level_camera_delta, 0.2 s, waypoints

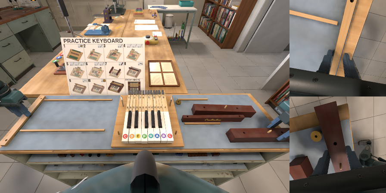R 513 434 243, 0 100 -1, 2 -1 -100, 40. L -549 445 340, 0 100 -1, -100 0 0, 27. Base. Head 0 45. Camera 488, 0 70 71, 100 0 0

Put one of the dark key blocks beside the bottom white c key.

R500497500500500500461 B500500500 E500500
